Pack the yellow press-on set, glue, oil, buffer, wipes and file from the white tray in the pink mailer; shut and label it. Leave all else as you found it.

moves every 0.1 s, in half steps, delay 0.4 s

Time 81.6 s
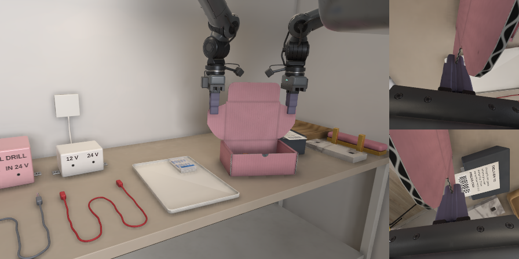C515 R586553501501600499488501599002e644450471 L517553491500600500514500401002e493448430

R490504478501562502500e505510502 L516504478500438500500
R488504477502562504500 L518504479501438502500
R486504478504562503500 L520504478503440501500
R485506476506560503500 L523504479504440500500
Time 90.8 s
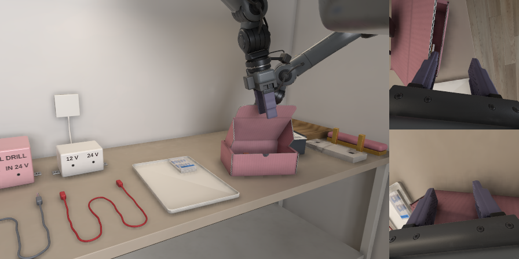C515 R544584500458590508589540520061e625474467 L553545452527596504514500401053e478436421

L500552487513498502500
L499558494513498502500
L497558506509500500500e501554506
L496556518e494558501
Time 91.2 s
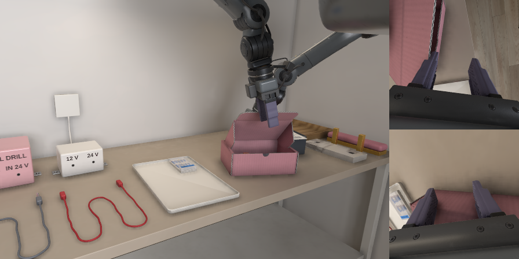C515 R544584501458590508589540520061e625474467 L554551448526596509514505401053e478440422

R498502492500498500500e502502499 L494548519493498499500e501548502
R499502494503498501500e500494500 L496538518483498498500
R500502496505500502500 L496530522478498496500
R500502496505500502500 L495526521475498495500
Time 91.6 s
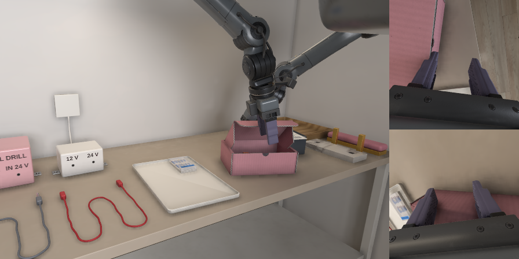C515 R544584501458590509590540520061e625474467 L554562447525595516513513402053e478448423

R498504496504498500500 L497518515480500497500
R499504498504498500500 L498510510486500499500
L498504505
R500502496503500501500 L499502503
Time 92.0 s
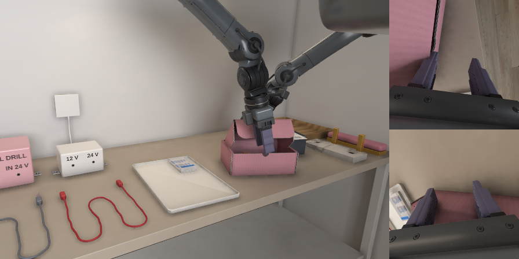C515 R544584501457590511589540520061e626473467 L553570451527596504514500401054e480456424

hold
hold
R500504500508498502500e512510501 L498502501497498499500
R499502503517498502500e522516499 L498506501496498497500
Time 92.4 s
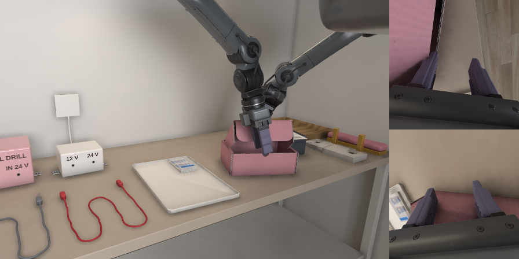C515 R544584501457590513589539522061e626473467 L553572453528596496514491401054e483458426

R499502503522500502500 L498508501502500499500
R499500503523500506500 L499510503510500502500
R499500503526500506500 L501512502515500503500
R501502502528500506500e519516497 L500512500519500501500e485516492
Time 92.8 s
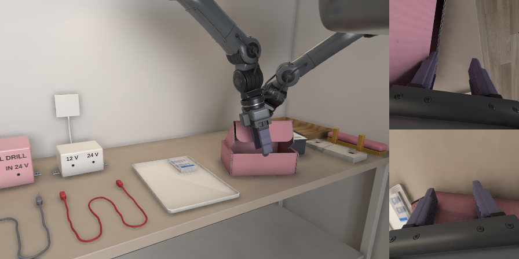C515 R544584501457589516589539524061e627474467 L553572453529596495515490402054e483458426

R501502502530502505500e522524495 L500508500522500502500e476524485
R500504500530502505500 L502506499522500502500e482520487
R501506497531500506500e519530492 L501506497522500502500
R501506497532500508500e519538490 L502500495524500503500
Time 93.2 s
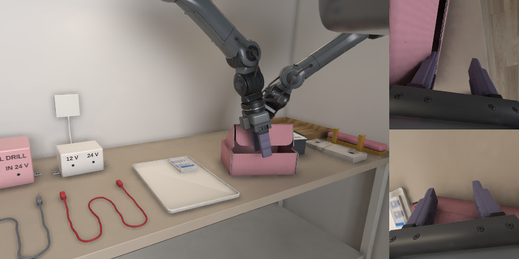C515 R543582503454584531588537531061e630474467 L553575453527596502515498401054e482460425

R501508497532500508500 L502496487522500504500
R500510496533500507500e507538487 L503490480522500502500
R500508496532500508500e510544485 L504474473519498501500
R502508495530502509500e509542484 L505464463514500501500
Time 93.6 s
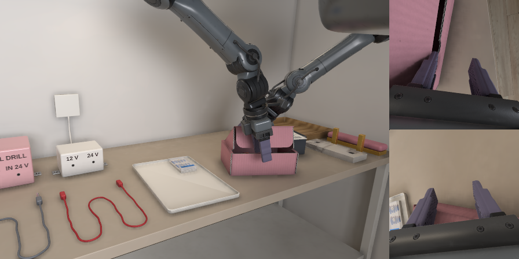C515 R543580505453575546587532537061e634477467 L553577453525595517514514402053e479464422

R501496502530502509500e505536484 L505454459512500501500
R501494502528500506500e499536485 L504450457510500502500
R501496502523500506500 L505458459505500502500
R501498502519500506500e490524490 L505468468504500500500
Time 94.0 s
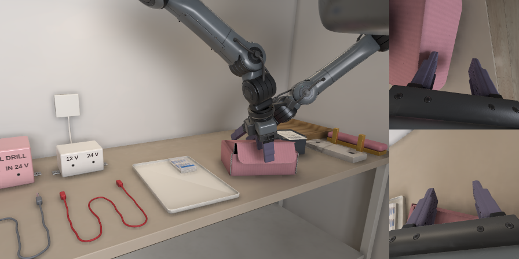C515 R543580504450563559586527543061e637483465 L553573448523592531514529405054e476464421

L504484482
L501496493
R502506499505500502500
hold
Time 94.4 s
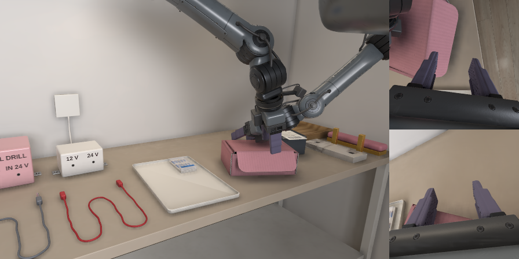C515 R543578505448551569585522548061e638489463 L555563439523590537514535407054e473459419

hold
R507512501492506502500
R512516501479508500500
R510516497474506498500
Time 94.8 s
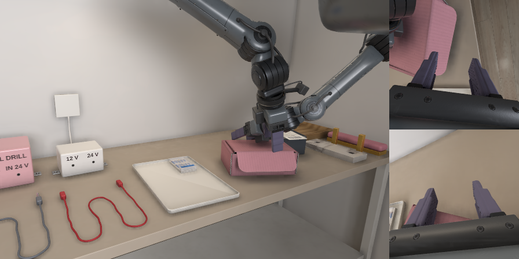C515 R543577505448549570585521548061e638490462 L555561438523590538514536408054e473458419

R504512495472502499500
R501510497472500499500
R501508497474500498500
R501508497471500497500
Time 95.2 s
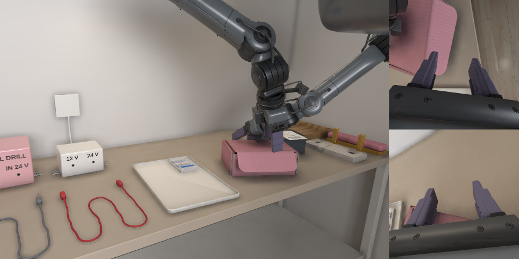C515 R544579505452557566587525542061e640490462 L555561438523590538514536408054e473458419

R500508496471500497500
R500508496471500497500
R499508494471500497500
R502506495471500497500
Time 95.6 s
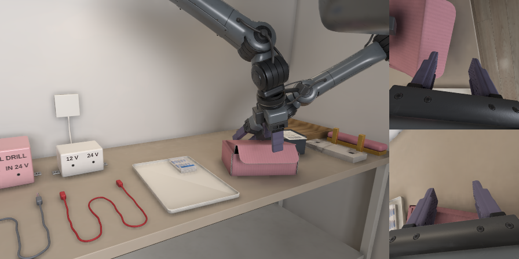C515 R545582504453571553588532536061e643490462 L555561438523590538514536408054e473458419

R502506495471500497500
R501506493473500496500
R498504492473500496500
R501502493474500498500
